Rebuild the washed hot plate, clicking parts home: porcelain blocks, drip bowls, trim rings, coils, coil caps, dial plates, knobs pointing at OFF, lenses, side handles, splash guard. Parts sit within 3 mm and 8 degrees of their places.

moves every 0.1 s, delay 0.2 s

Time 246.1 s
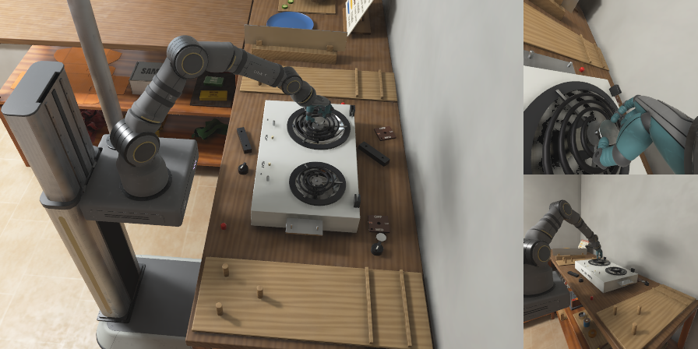C548 R545756541507599492591497541019t514517591i514560592m505538552e454674506

hold
R500499499
R500500499
R499503499501500499500
R499505500502500498500
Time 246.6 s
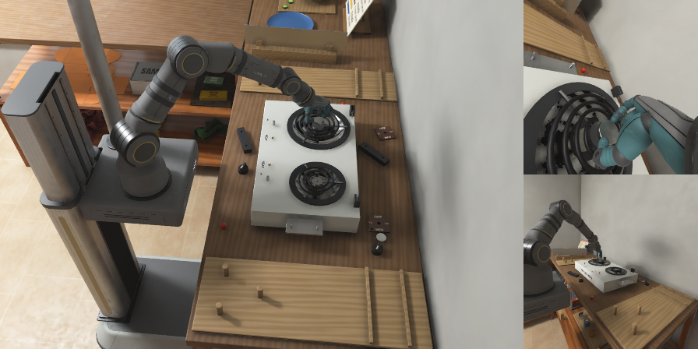C548 R544757541507599493591497541019t514517591i514560592m505538552e454674506

R499507500503500497500
R499507500
R499507499t499508497
R499505499
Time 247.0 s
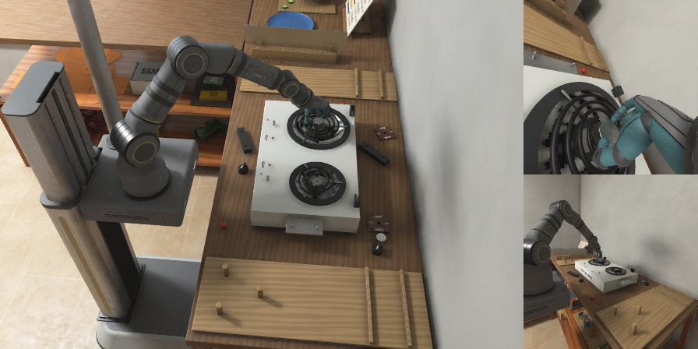C548 R544758541509599494591494541019t514517591i514560592m505538552e454674506

R500503499500500499500
hold
R500501499
hold
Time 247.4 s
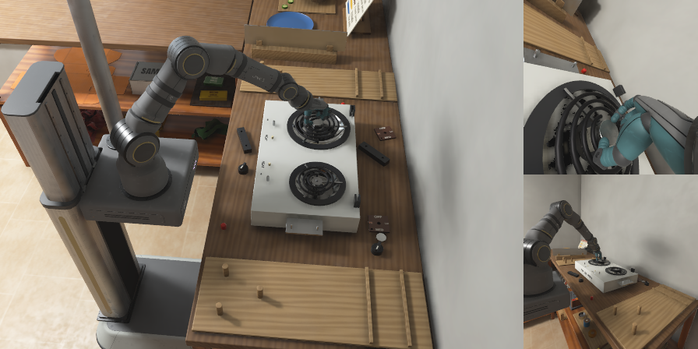C548 R544760541511599495591492541019t514517591i514560592m505538552e454674506

hold
Rt499506498i501492497
Rt500502499i501498499
Rt500499500i500501500
Rt500498500i500501500
Rt500497500i500502500
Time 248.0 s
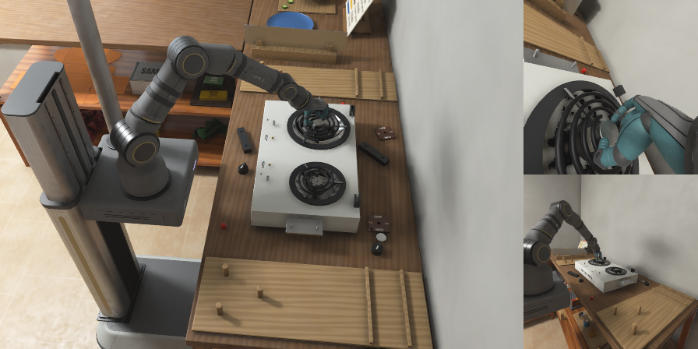C548 R544760541511599495591492541019t513518591i514560592m505538552e454674506

Rt500496501i500503500
Rt498493501i499506500m500499502
Rt498492501m500499506
Ri499503500m500498506
